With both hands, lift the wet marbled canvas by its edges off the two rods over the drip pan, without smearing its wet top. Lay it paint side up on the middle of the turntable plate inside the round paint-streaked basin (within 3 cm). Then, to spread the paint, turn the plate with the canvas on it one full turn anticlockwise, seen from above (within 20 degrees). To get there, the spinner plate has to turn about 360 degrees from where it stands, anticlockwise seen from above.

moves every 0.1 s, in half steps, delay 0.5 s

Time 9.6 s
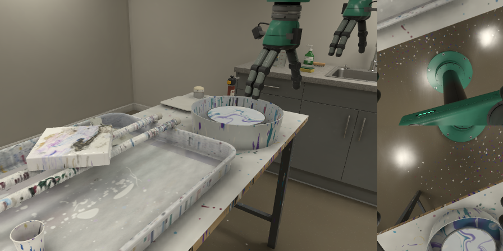C522 R624527475500600500416500446126t500425646i512574647m488574647e649457417 L550541411500600500584500554126t500575645i512426647m488426647e573464354

hold
R491502501498500501500 L493502500
R477504501498502504500 L484502498
R459506503497502507500 L472504497503502501500
R443508503495502508500 L461504494504502502500
R424512504493504512500 L448506493504504502500
R407514503491506515500 L440508491505504504500
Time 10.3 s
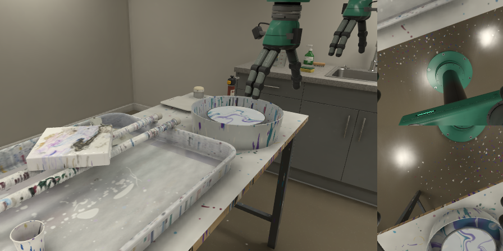C522 R624527475500600500416500446126t500425646i512574647m488574647e649457417 L550541411500600500584500554126t500575645i512426647m488426647e573464353

R400516503489506516500 L431510489507504503500
R398516504490506518500 L430510491507504503500
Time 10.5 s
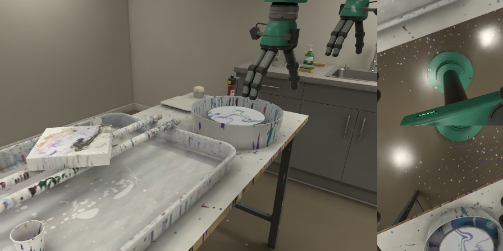C522 R621527475498600499415498447126t500425646i512574647m488574647e648457418 L548542411500600500584500554126t500575645i512426647m488426647e572464354

R396516505490506518500 L431510492505504504500
R393516504490506518500 L431510492506504506500
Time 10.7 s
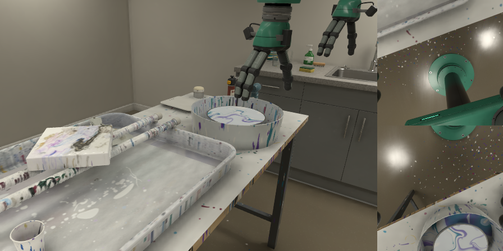C522 R614528476495600497415494448126t500425646i512574647m488574647e646457421 L543542411499600502585500553126t500575645i512426647m488426647e570464353

R394516506491506520500 L431510489508504505500
R394516506491506520500 L431510489508504505500
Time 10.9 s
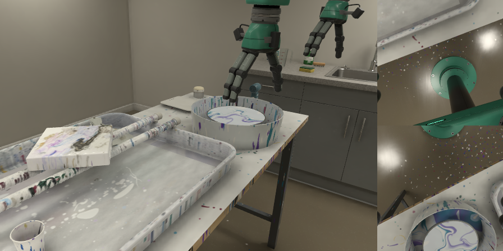C522 R603530476490599494414488450126t500425646i512574647m488574647e642458425 L536543410498600504586500552126t500575645i512426647m488426647e566465352

R395516503491506520500 L432510491506504506500
R396516505491508520500 L431510492506504506500
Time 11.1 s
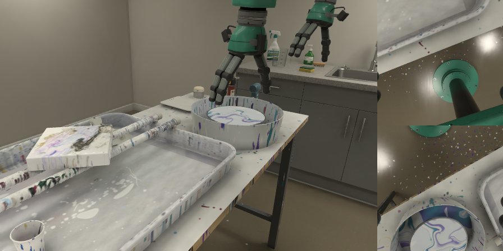C522 R595531476486599491414483452126t500425646i512574647m488574647e639460430 L531544409498600505586499551126t500575645i512426647m488426647e561465350

R396518505491508520500 L431510492508504505500
R398518504490508521500 L430512491507504503500
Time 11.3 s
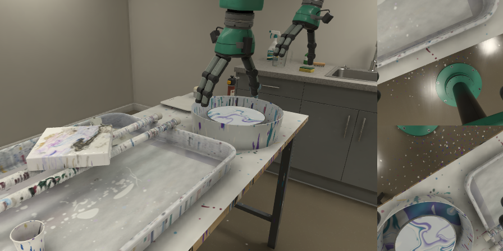C522 R581533477478597487415474455126t500425646i512574647m488574647e634462434 L521545408496600508587499549126t500575645i512426647m488426647e557466350

R398516504490508521500 L431512492505504504500
R396516505490508521500 L431514492506504506500
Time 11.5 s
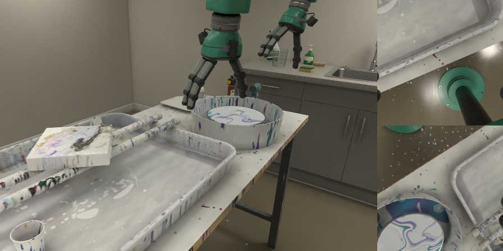C522 R572535477473595484415469457126t500425646i512574647m488574647e630464439 L516546407496599510588499548126t500575645i512426647m488426647e553467348

R395518503490506521500 L432514491508504505500
R396518505491508520500 L435514492508504505500
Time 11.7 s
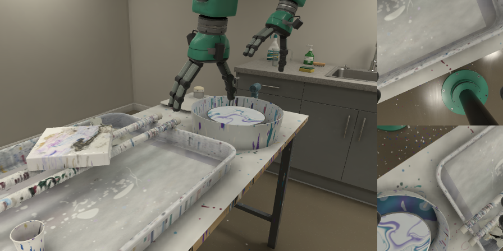C522 R558537478466592481417461461126t500425646i512574647m488574647e626466443 L507548407494599513589499546126t500575645i512426647m488426647e548469347

R394516506491508520500 L434514493508504505500
R395518503490508521500 L432516494508504505500
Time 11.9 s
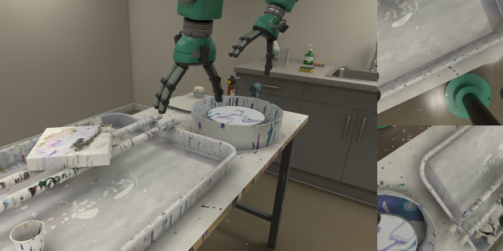C522 R550538478461590479418456464126t500425646i512574647m488574647e621469447 L501548406494599515589499545126t500575645i512426647m488426647e543470346

R397520502491508523500 L432516494506506506500
R395520503491508523500 L432516494506506506500
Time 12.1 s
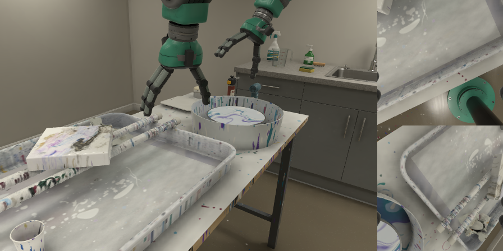C522 R536540479453585476421448469126t500425646i512574647m488574647e616473451 L492550405493598517590499543126t500575645i512426647m488426647e539472346

R398520504488508522500 L435516494508504505500
R396518505488510522500 L436518493508504505500
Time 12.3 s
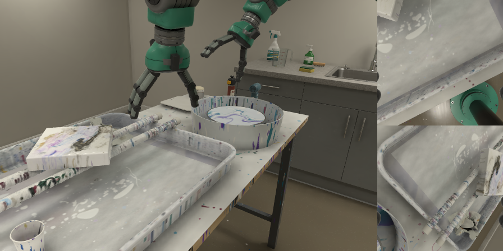C522 R528541479449582475423443472126t500425646i512574647m488574647e610477455 L487551404492598520591499542126t500575645i512426647m488426647e534474344

R395520503489510524500 L435520494509504506500
R395522503489510524500 L433522496509504506500
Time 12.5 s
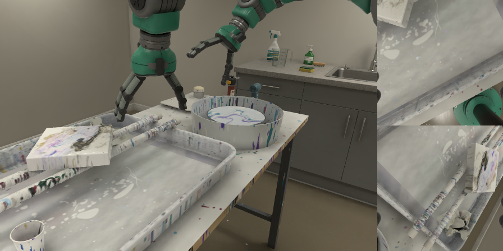C522 R517543479443577472426437476126t500425646i512574647m488574647e605481458 L479553404492597522591499541126t500575645i512426647m488426647e529476344

R398520504489510524500 L435522494508504505500
R397524502488510522500 L436524493508506505500
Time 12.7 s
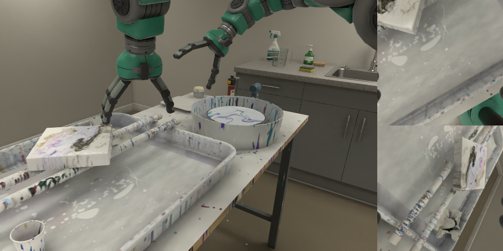C522 R505545479437572471430431480126t500425646i512574647m488574647e599486461 L472555403491597524592499538126t500575645i512426647m488426647e524479344

R397522502487510525500 L438524497507506507500
R394524502487510525500e436570503 L437526498507504507500
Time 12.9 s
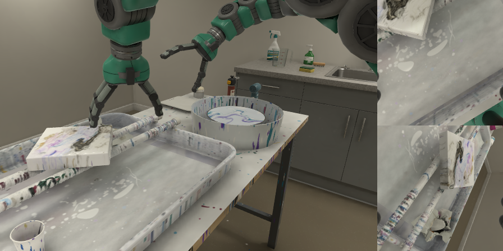C522 R492548480430565469436424486126t500425646i512574647m488574647e593492464 L463557403490595528593499536126t500575645i512426647m488426647e520482343

R397526502487512525500 L441530500508504505500
R398526501487512525500 L441532500509506506500
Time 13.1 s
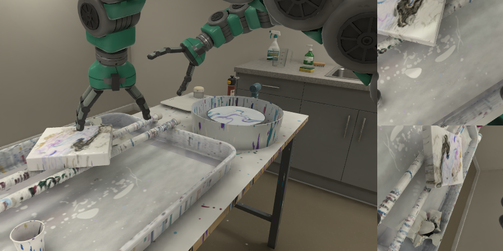C522 R480550480425558469442419491126t500425646i512574647m488574647e586498466 L456559402489594531594500535126t500575645i512426647m488426647e515485343

R397526499487512528500 L442536502509506506500e466554510
R400532500487512528500 L447542506509506506500
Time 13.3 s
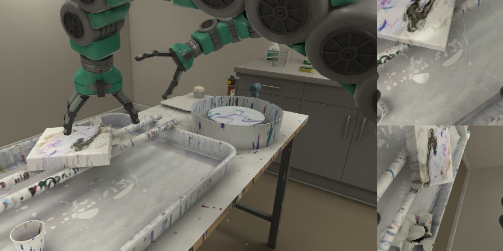C522 R469552480420550468448415497126t500425646i512574647m488574647e579505467 L449561402488593534595500532126t500575645i512426647m488426647e511489343

R412526500487512525500 L455542508509504506500
R426528495488510522500 L465546508508504505500
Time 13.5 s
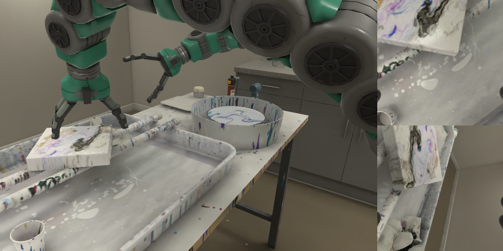C522 R458554480415542468455411503126t500425646i512574647m488574647e571513468 L443564402487592537595501531126t500575645i512426647m488426647e507493344

R444520498490508518500 L475538509
R462518496494506513500 L485530510502502503500
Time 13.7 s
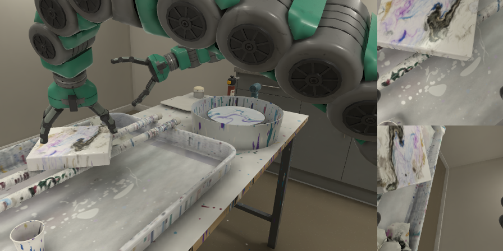C522 R447557480411534469462408508126t500425646i512574647m488574647e564521467 L436568402486591540596502529126t500575645i512426647m488426647e502498344

R477510498 L494522509
hold
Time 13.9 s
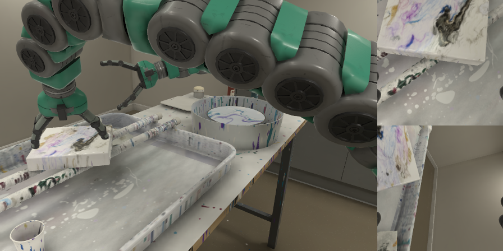C522 R437560479408524470471405514126t500425646i512574647m488574647e556532466 L431572402486589543596502527126t500575645i512426647m488426647e499504346

hold
R498502501 L499500498
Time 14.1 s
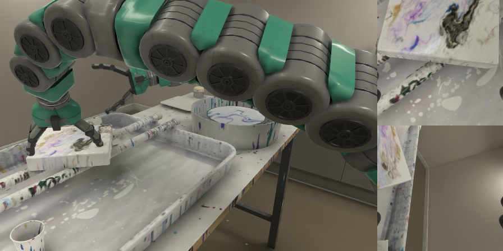C522 R430563479406517472477404519126t500425646i512574647m488574647e550542464 L427577403486588546597502525126t500575645i512426647m488426647e496509347

R492510498 L498510501
R482518495 L496522505
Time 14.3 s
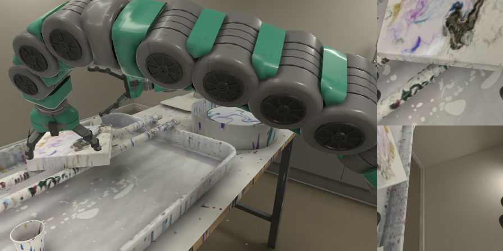C522 R426564479405513473481404520126t500425646i512574647m488574647e546549463 L426580404485588546597503524126t500575645i512426647m488426647e495511348

R474528493 L494534509
R469534492 L495540510
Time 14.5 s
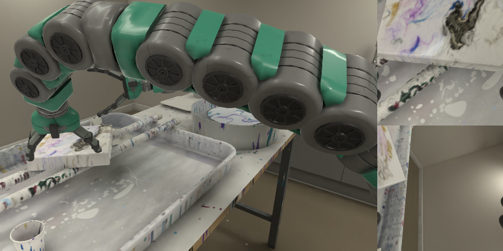C522 R426564479404513474482404521126t500425646i512574647m488574647e545551462 L426580405485588546597504524126t500575645i512426647m488426647e494512349

R469536492 L495542510
R471536488 L496540512
